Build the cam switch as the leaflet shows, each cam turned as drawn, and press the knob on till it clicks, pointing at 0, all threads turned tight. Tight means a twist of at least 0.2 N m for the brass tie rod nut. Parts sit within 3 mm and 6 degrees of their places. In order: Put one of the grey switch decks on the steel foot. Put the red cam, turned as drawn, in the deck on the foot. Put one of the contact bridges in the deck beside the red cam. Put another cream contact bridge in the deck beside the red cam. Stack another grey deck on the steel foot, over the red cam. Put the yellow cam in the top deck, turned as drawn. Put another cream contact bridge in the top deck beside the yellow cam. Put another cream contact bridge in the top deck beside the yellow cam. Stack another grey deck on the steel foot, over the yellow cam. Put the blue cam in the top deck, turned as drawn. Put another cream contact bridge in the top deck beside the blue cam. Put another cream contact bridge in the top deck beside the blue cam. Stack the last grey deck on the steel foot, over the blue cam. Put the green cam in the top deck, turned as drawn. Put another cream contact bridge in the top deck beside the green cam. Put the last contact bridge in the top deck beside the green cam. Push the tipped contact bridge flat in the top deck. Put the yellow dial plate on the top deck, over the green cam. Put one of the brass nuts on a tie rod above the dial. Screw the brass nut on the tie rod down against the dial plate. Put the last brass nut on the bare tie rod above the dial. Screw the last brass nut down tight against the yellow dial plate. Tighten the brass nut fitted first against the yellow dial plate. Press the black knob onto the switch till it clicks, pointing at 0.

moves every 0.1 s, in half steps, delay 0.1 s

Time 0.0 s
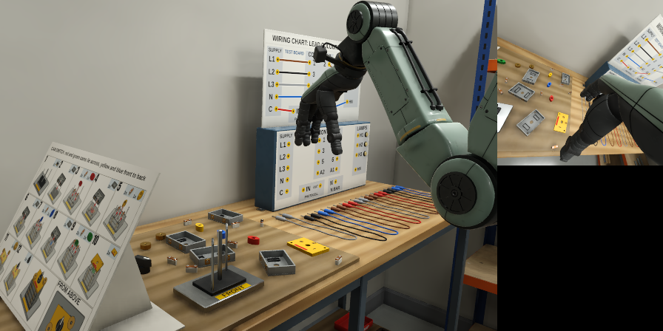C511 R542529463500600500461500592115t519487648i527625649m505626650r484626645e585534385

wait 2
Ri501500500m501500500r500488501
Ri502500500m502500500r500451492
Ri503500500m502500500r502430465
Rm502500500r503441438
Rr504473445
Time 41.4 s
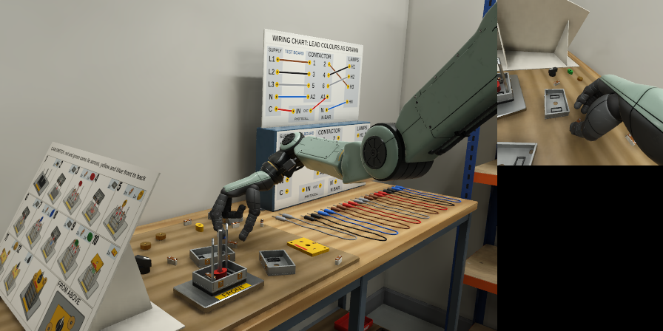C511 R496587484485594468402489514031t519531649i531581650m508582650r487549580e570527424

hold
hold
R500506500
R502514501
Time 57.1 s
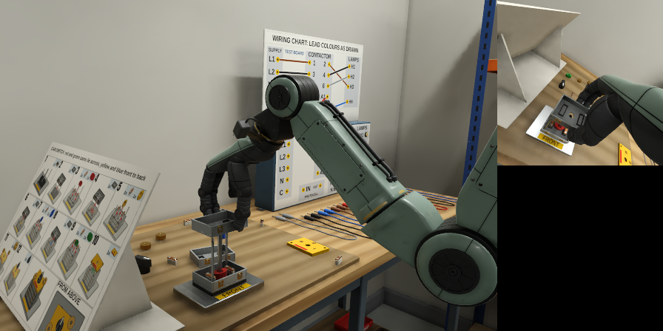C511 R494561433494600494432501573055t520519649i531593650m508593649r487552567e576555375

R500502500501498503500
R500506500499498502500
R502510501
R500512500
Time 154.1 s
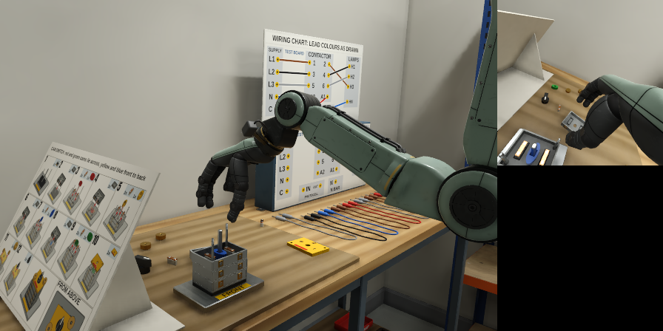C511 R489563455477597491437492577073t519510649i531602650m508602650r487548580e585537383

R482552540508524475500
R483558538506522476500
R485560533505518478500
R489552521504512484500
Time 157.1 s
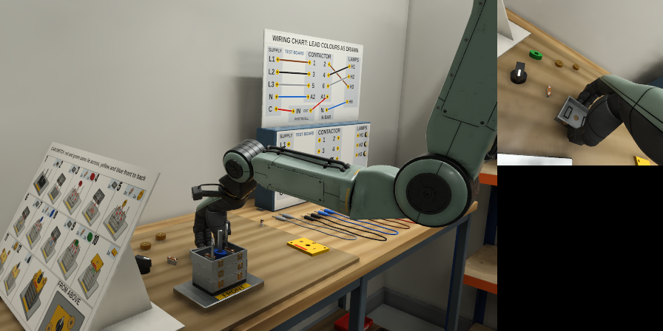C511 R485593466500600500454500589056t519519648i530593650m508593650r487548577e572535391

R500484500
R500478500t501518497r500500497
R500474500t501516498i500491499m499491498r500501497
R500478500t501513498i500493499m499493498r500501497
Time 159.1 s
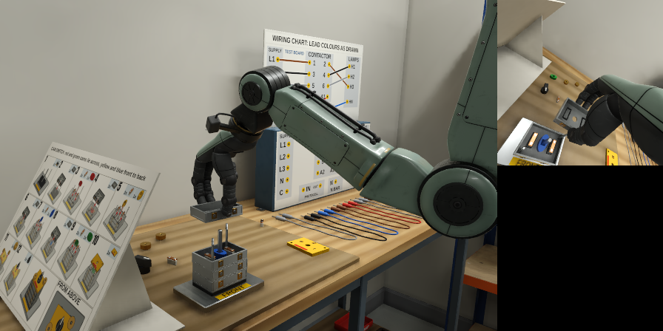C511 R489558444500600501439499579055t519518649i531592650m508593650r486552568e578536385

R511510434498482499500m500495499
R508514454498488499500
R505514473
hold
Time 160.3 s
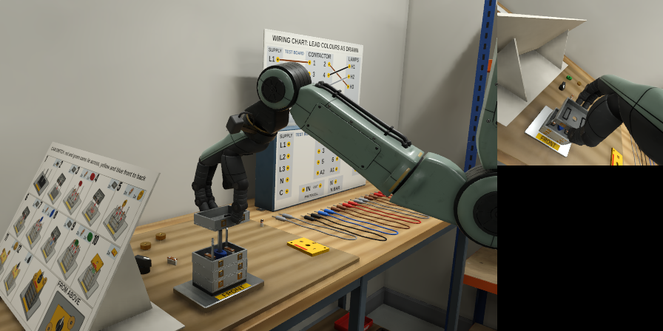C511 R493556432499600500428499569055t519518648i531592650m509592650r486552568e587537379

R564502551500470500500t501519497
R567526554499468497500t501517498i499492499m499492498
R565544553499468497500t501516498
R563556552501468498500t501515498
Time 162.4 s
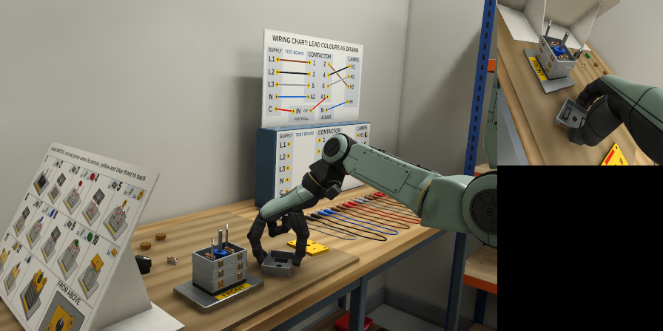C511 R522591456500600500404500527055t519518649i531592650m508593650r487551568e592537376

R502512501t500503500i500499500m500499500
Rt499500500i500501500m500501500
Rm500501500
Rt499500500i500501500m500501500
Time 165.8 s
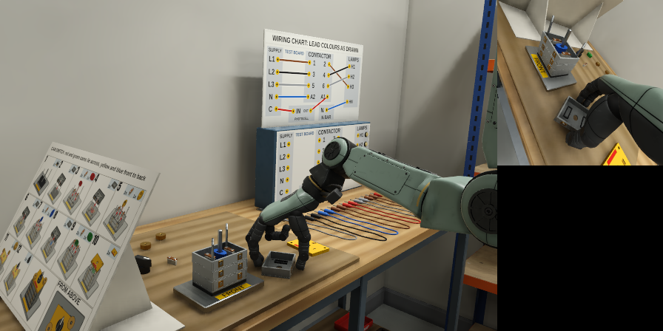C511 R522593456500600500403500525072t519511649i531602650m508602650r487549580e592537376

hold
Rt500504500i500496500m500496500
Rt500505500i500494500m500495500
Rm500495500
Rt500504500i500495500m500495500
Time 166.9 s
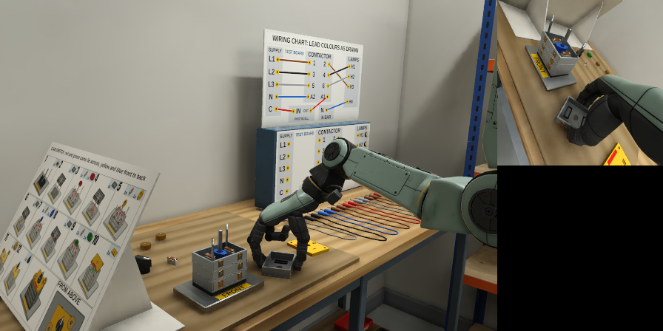C511 R522593456500600500403500525057t519517649i531593650m508594650r487549579e592537376

R500494500t501519497i499489499m499489498r500500497
R500484500t501519497r500500497
R500478500r500500497
R500474500t501517498i499490499m500491498r500500497
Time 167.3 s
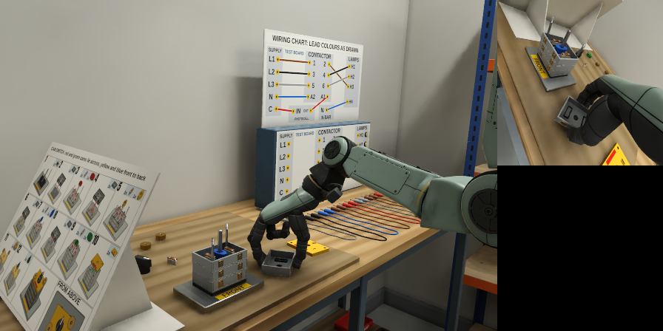C511 R522591456500600500403500525055t519519649i531593650m508593650r487549574e592537376

R500478500t501514498i500492499m500493498r500501497
Rt501511499i500494499m500494499r500501497
Rt500508499i500495499m500495499r500501497
Rt500507499i500496499m500496499
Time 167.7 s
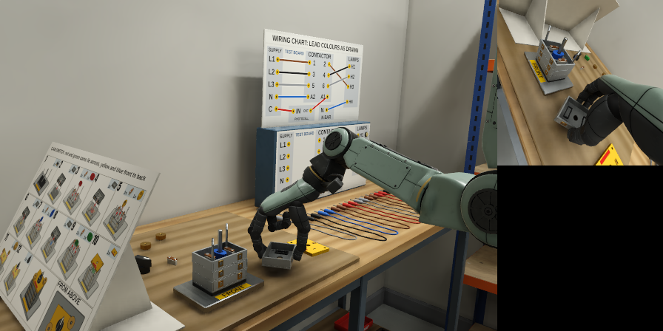C511 R522587456500600501403500525055t519518649i531592650m508593650r487550571e592537376

Rr499501498
R500490500t501511499i499495500m500495499r499502499
R500470500t501516498i499493499m500493498
R497446496498502499500t501520497i499491499m500491498
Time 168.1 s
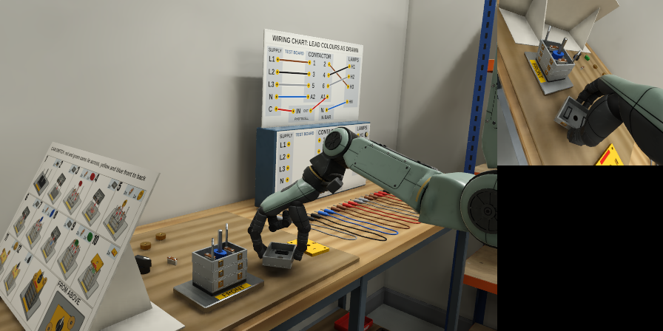C511 R522587456500600500403500525056t519517649i531592650m508592650r486551568e592537377

R490424493498504499500t501518498m500492498
R478412482500510500500t501517498i499492499
R465410471500518500500t501515498i499493499m500493498
R453422460500524500500t501513499i500494500m499494499
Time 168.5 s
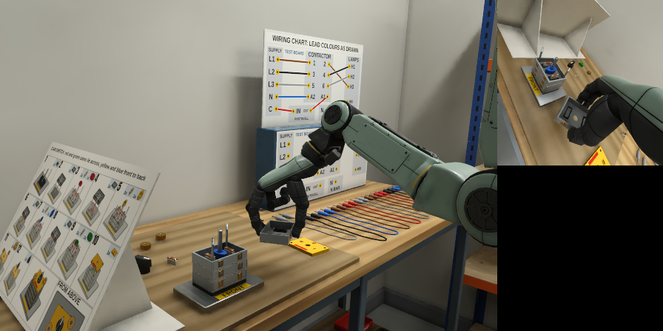C511 R519569453500600500405500531055t519518649i531592650m508592650r486552568e591537378

R441440452500528500500t501512499m499495499
R436458449499532502500t501510499i500495499
R434474448499532502500t500509499m500496499
R434486448499532502500t500508499i500496499
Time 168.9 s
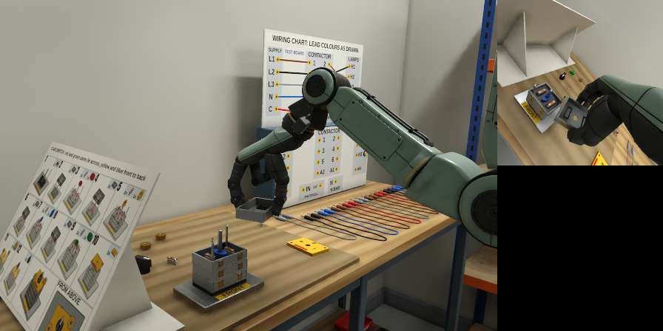C511 R507557443500600500414500551056t519518649i531592650m508592650r486552568e590537378

R436498449500532500500t500510499
R441508452500530500500t501514499i499494500m500494499
R459522466499520502500t501516498i499493499m500493498
R480528483499510502500t501516498i499492499
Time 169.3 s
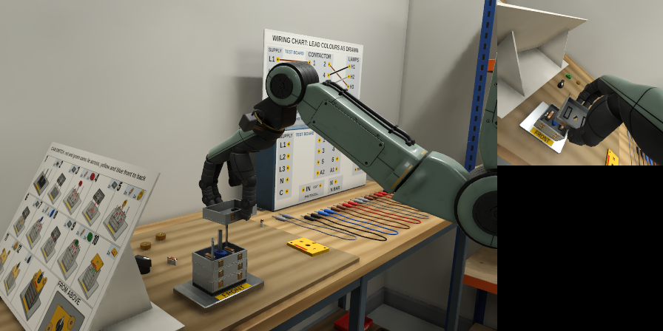C511 R495557433501600501427500568056t519518649i531592650m508593650r486552568e587537379

R494520495t501514498i499493499
Rt501513498m500494499
R500500500t501512498i500494499
Rm500495499
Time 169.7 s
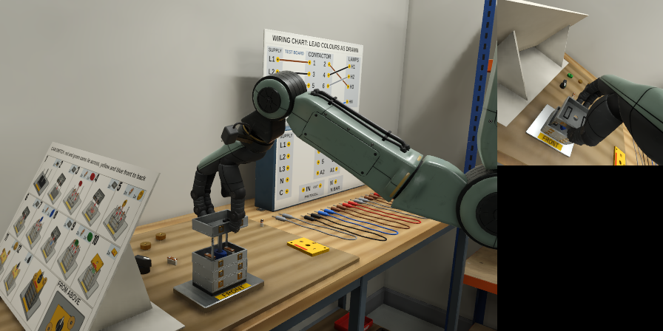C511 R492561431500600500430500571055t519518649i531592650m508592650r486552568e588537378

Rm500494499
R500504500t501514499
R500508500502500501500t501516498i499492499m499493498
R500512500
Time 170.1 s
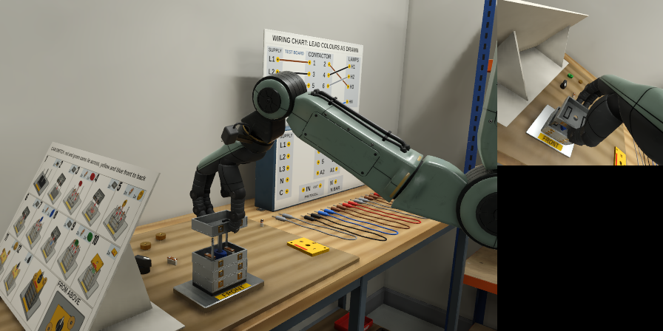C511 R492561431500600500430500571056t519518648i531592650m509593650r486552568e588537378

R501512498t501515498
R501516498i499493499m500493499
R500522500
R500532500
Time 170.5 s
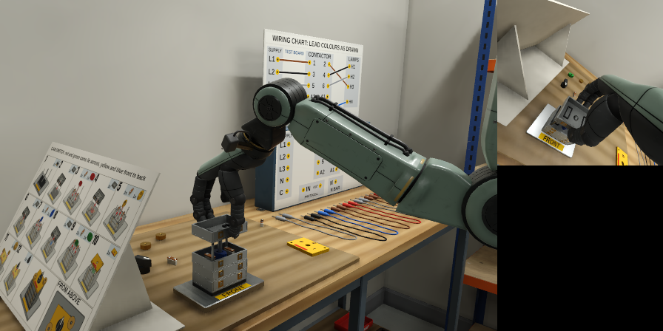C511 R492564430500600501430499571055t519518648i531592650m508592650r486552568e589537378

R500536500
R500530500t501514499
R500520500t501510499i500495500m500495499
R500510500t500503500i500498500m500498500
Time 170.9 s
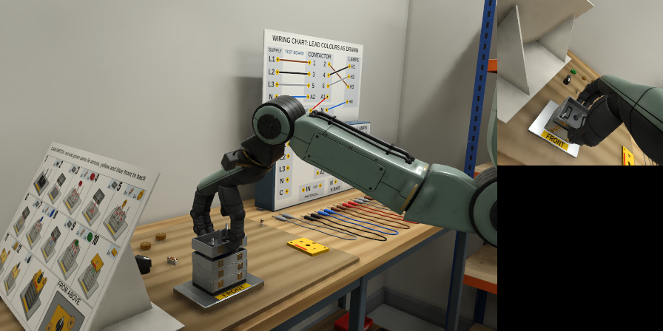C511 R491571431500600501430499571055t519518649i531592650m508592650r486552568e591537377

Rt500500499i500501500m500501500
Rt500499500
Ri500501500m500501500
Rt500499500i500501500m500501500
Rt500498500i500503500m500503500
Rt500494500i500506500m500506500r500499503
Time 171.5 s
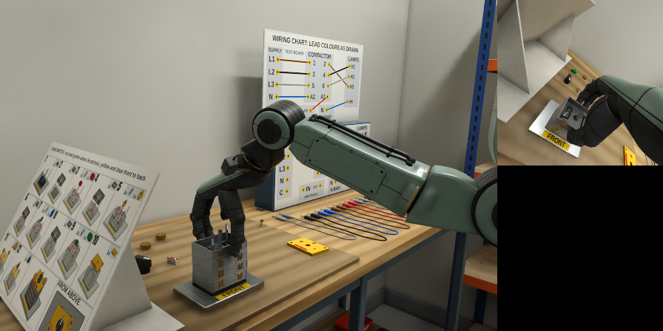C511 R491572431500600501430499571061t519515648i531595650m508595650r486552568e592537377

Rt500496500r500499506
Rr500499506
Rt501500500r500499506
Rr501498505
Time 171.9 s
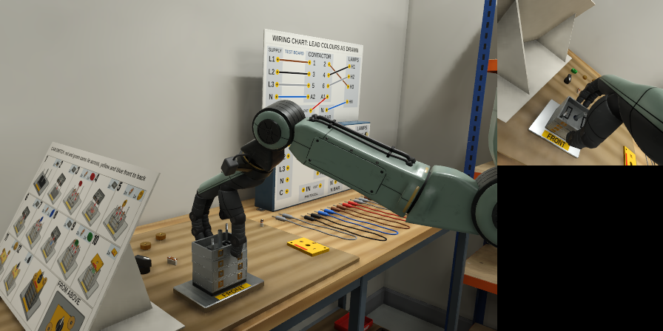C511 R491572431500600501430499571069t519511648i531600650m508600650r486551574e592537377

Rr501498505
hold
hold
R500482500
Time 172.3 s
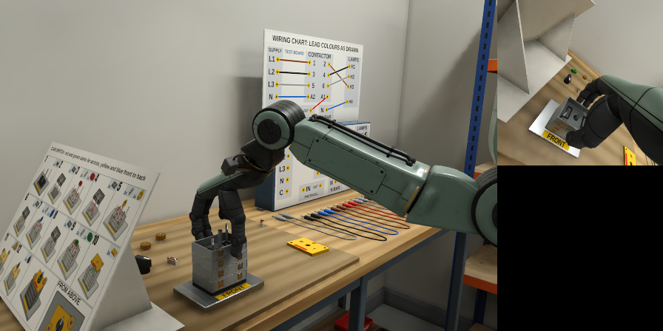C511 R491572431500600501430499571069t520512648i531600650m508600650r487548579e592537377

R497462501t500503500i500498500m500498500
R485444508t500506500i500495500m500494500
R470438518500498500500t500509500i500491500m500491500
R448454532498494499500t500511500i500490500m500490500
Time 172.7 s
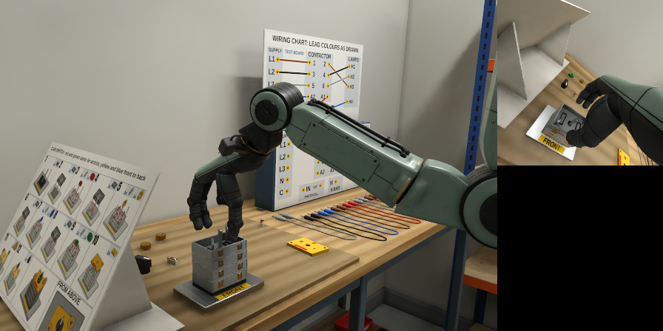C511 R489563432499600501430499571062t520515648i531596650m508596650r487548580e588537378

R429478542498492499500t500511500i500489500m500489500
R421502549500492500500t500510500i500489500m500493500
R418518550500492500500t500508500i500495500m500494500
R419532548500492500500t500502500i500496500m500496500
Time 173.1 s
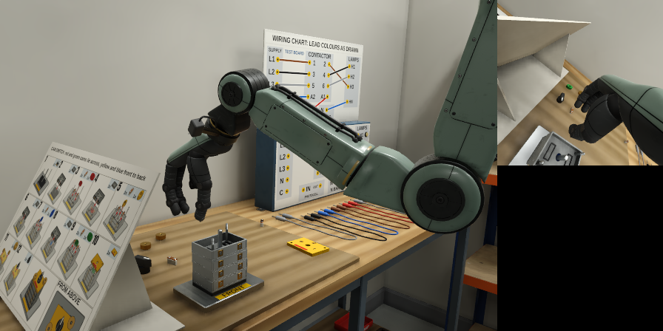C511 R472561442500600500425500566035t520529649i531582650m508584650r487548580e569534389

R421538549502492501500t500502500
R421542549501492503500t500502499i500497499m500498499
R422544548501492503500t499500500i500499500m500499500
R424544547501494503500t500501500i500499500m500498500
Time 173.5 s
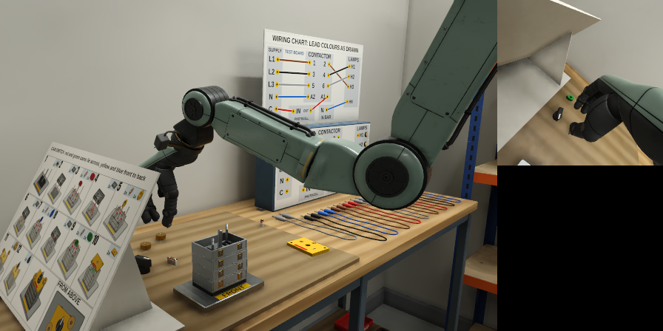C511 R456568451501600499422501562030t520531648i531580649m508581650r487548580e558530395

R428544544501494503500t500508499i499496500m500496499r500500498
R435540539501494503500t500501500i500501500m500501500r499500500
R442538535501494503500m500502500r500500501
R451534531501496503500
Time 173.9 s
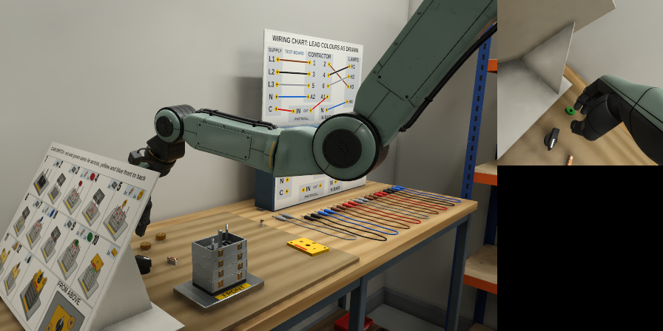C511 R441577461501600499419501558026t520535648i530579650m508579649r486548579e544522404

R464528522502496501500
R480520512
R494510504
R500502500501500503500
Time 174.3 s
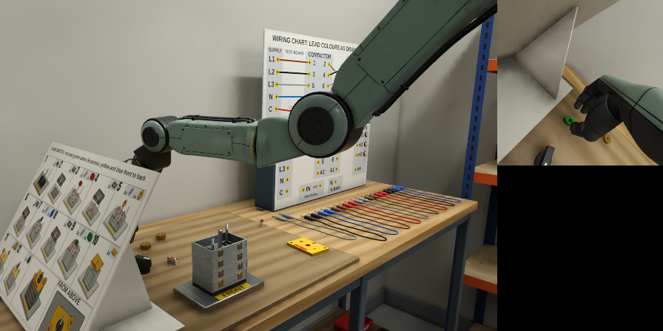C511 R434583465501600500417501556030t519532648i531581650m508581650r487548580e535514409

hold
hold
R500518500
R500534500
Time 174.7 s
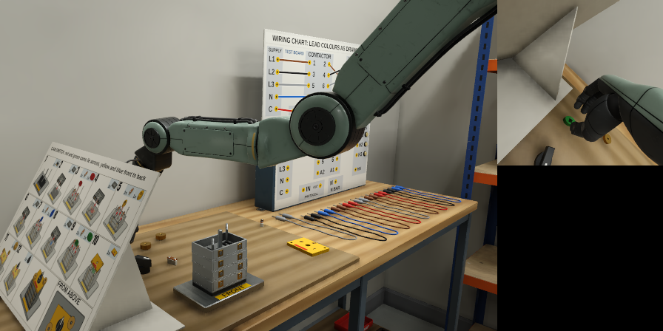C511 R434583465500600500417500556030t519532648i531581650m508581650r487548580e536514409

R500538500
R500534500
R502530501
R500522500
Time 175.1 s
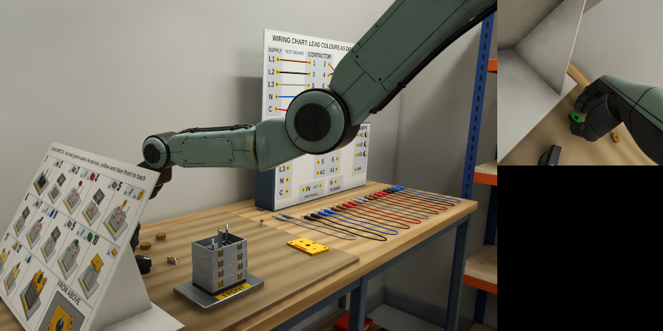C511 R434591465500600500417500556030t519532648i531581650m508581650r487548580e534513410

R500510500
hold
Rt500501500i500499500m500499500
Rt500504500i500496500m500495500
hold
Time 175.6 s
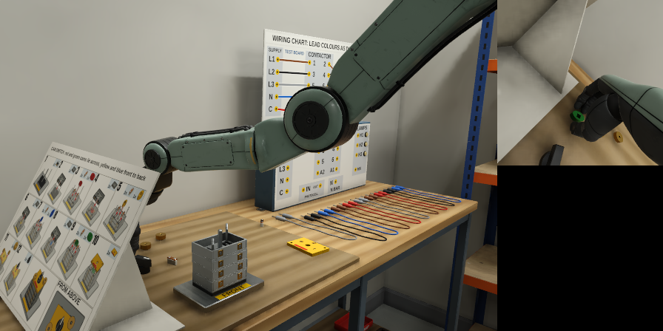C511 R434593465500600500417500556029t519532648i531581650m508580650r487548580e533512410

Rt500504500i500495500m500495500
Rt500505500i500495500m500495500
Ri500495500
Rt500505500
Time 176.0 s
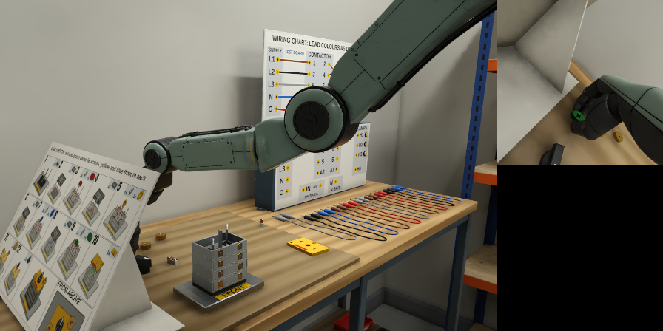C511 R434593465500600500417500556020t519534649i531573650m508573650r487548580e533512410

Rt500503499i500499500
Rt501508498i499498499m500497499r500500498
Rt501512497i499496499m500495498r500500496
Rt501513497i499495499m500495498
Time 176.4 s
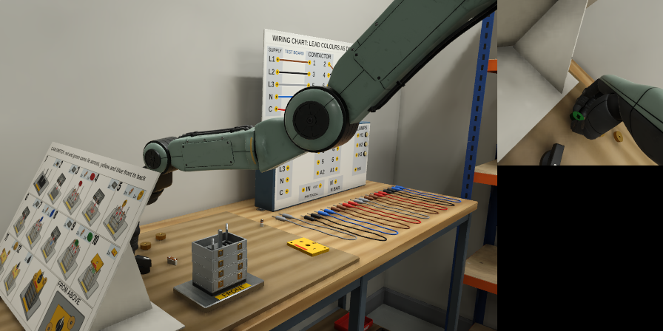C511 R434593465500600500417501556016t519537649i530571649m508571649r487548579e533512410

Rr500500496
Rm499495498r500500497
R500492500t501511497i500495498r500500497
R500482500r500500497
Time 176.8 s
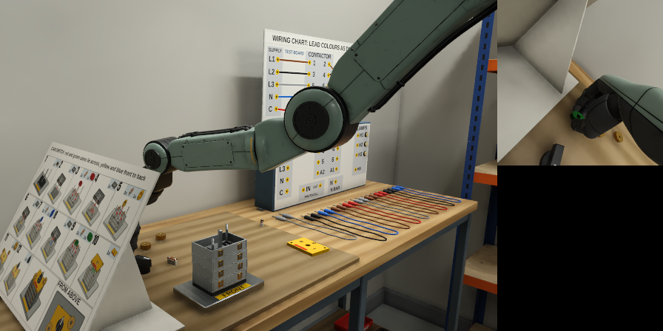C511 R434593465500600500417500556013t520539648i530571650m508570649r487548574e533512410

R500476500i499495498r500501497
R500474500
R500484500r500501497
hold
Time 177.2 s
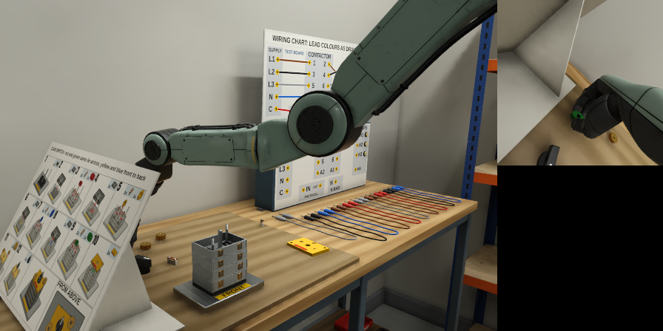C511 R434588465500600500417500556013t520539648i530571649m508570649r487549571e535514410

hold
Rr499501498
R503496499
R513486493
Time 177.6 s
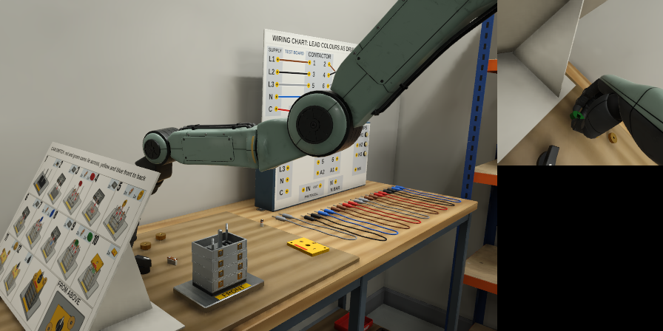C511 R434588465500600500417500556013t520539648i530571649m508570649r486550568e535514410

R523476485
R537470476500504500500
R549468471500506500500
R558466465500506500500
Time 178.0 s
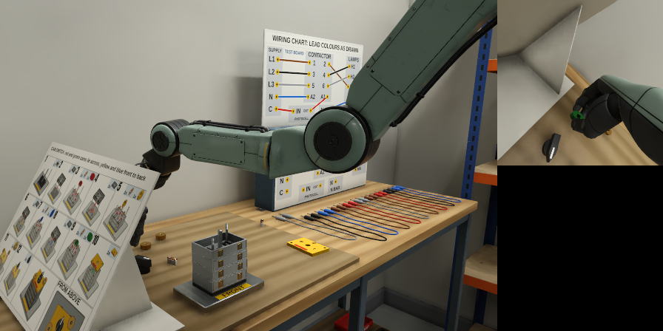C511 R440582461500600500418500558013t520539648i530571649m508570649r486551567e541519406

R565464461500506500500
R571462458499506497500
R577460454499506497500
R581458452498508499500
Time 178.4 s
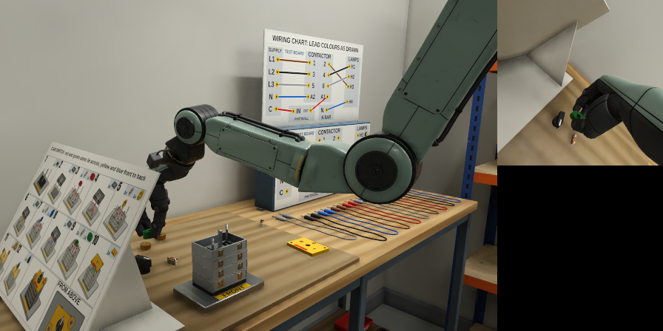C511 R455574452499600501421499561013t520539648i530571649m508570649r486551567e555528397

R584460451498508499500t500510497r500501500
R584462451499508497500
R584464451499508497500
R582466450499508497500
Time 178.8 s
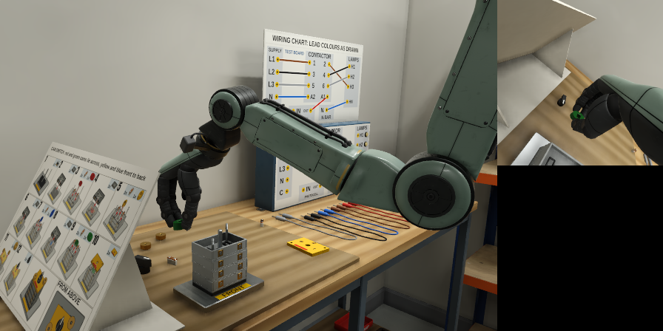C511 R473565442499600501425499566013t519539648i530571649m508570649r486552567e570535388

R578472452499506497500
R568484459498506499500
R549500471
R529510483497502496500
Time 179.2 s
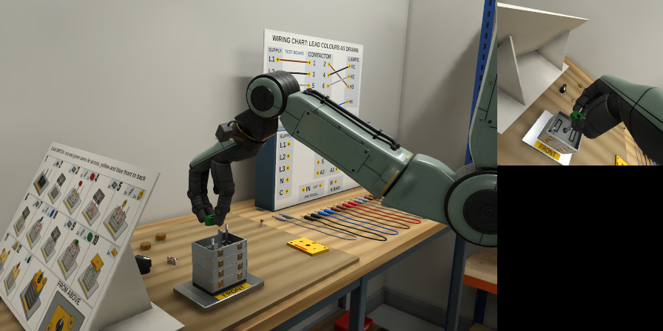C511 R490560431498600501428498570013t519539648i530571649m508570649r486552567e587537379

R513508493
hold
hold
R500502500499500502500
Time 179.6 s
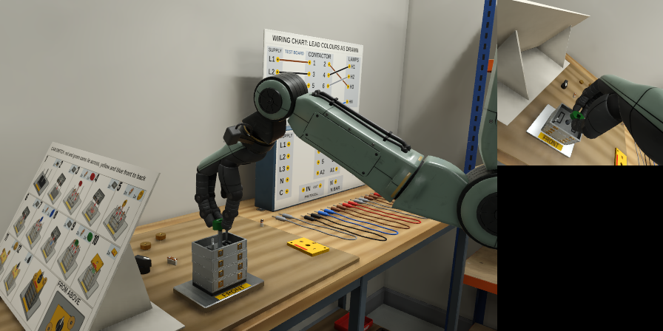C511 R492561431500600500429500570013t519539648i530571649m508570649r486552567e588537378

hold
R502502501498500504500
hold
R500504500499502502500
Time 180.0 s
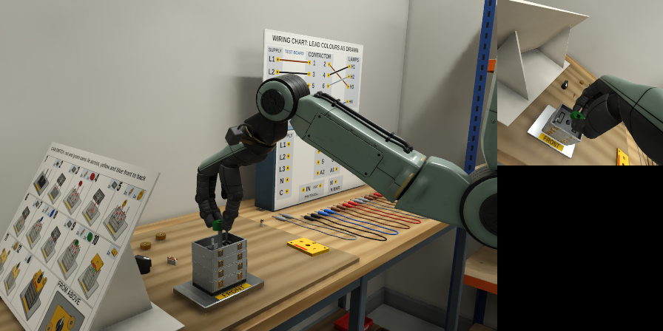C511 R492562431498600499429500570013t519539648i530571649m508570649r486552567e589537378

R500508500
R500510500
R500510500
hold
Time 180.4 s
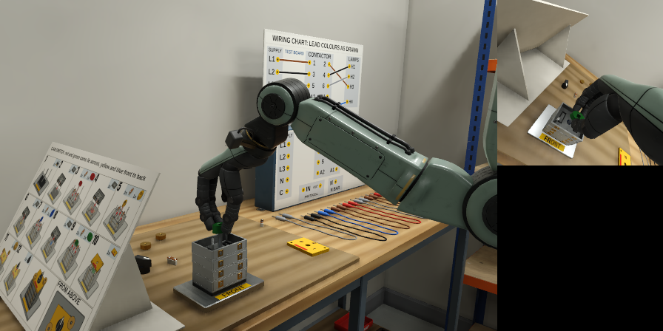C511 R492563431498600498429499571013t519539648i530571649m508570649r486552567e590537378

R500502500
hold
R500500500
R500502500
R500510500
R500518500
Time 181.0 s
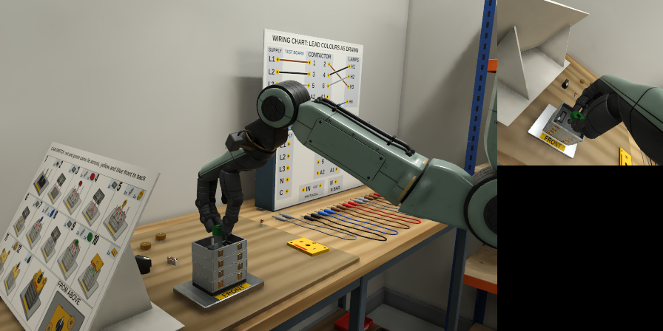C511 R492564431498600499429499571013t519539648i530571649m508570649r486552567e590537377

R500518500
R500514500t500507498m500497499
R500508500t500502500i500499500m500499500
Rt500499500i500501500m500501500
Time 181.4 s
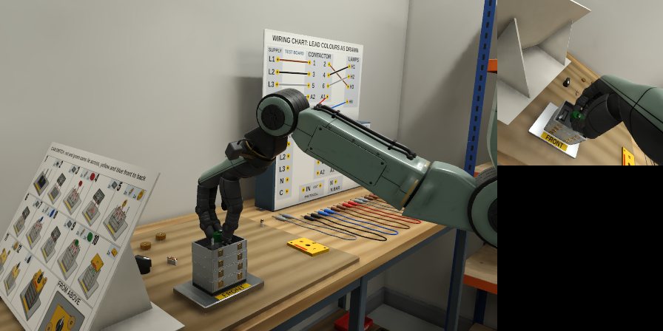C511 R492568431498600498429499571013t519539648i530571649m508570649r486552567e591537377

hold
Ri500501500m500501500
Rt500499500i500501500m500501500
Rt500498500i500503500m500503500
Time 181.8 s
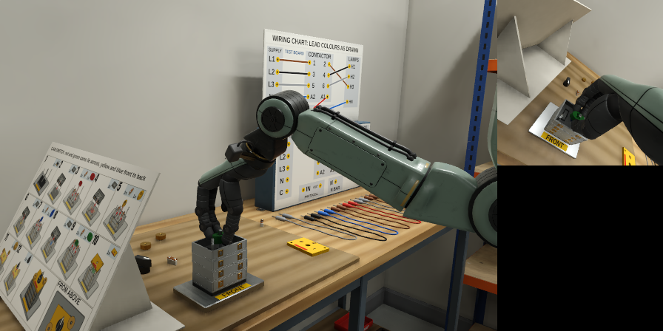C511 R492568431498600498429499571016t519537648i530572650m508572649r486552567e591537377

hold
Rm500503500r500499502
Ri500502500m500503500r500498506
Rr501497508
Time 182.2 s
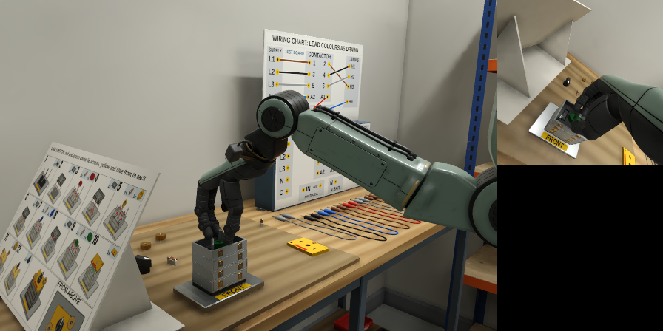C511 R492568431498600498429499571021t519535648i530575650m508575649r486551568e591537377

Rt501500500r501498508
Rr500499506
Rr500500504
Ri500501500
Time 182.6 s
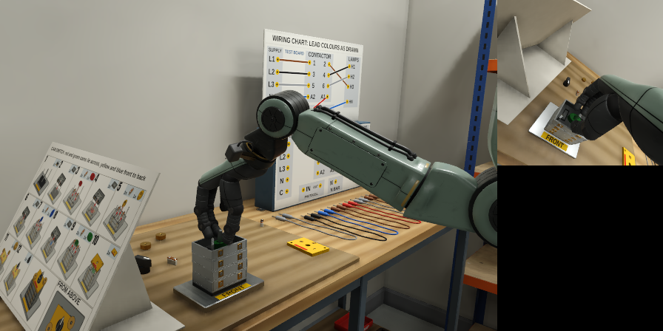C511 R492568431498600498429499571022t519535648i530576650m508577649r487548577e591537377

R500498500
R500484500500498500500
R500470500500494500500t500497500i500503500m501503500
R500470500500484500500t500495500i500505500m501505500
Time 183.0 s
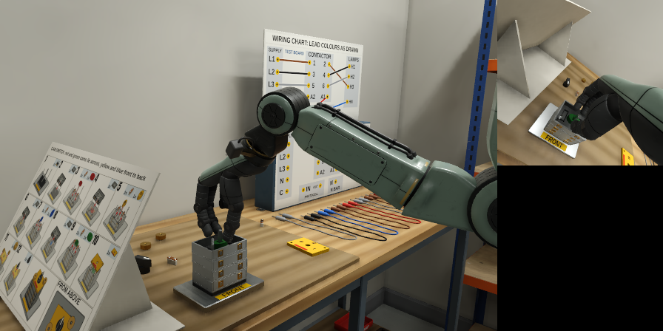C511 R492566430498600498428499570023t520535648i530577650m508577649r487548579e591537377

R500478500500474500500
R501486503500470500500
R500492500500468500500
R500494500500466500500
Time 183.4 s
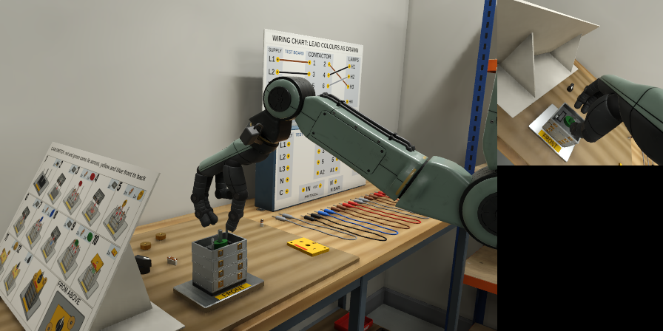C511 R492561431498600498416499555032t519531648i531582650m509582649r487548579e589537378

R502496501500466500500
R502498501500464500500
R500498500501464498500
R500496500501464498500
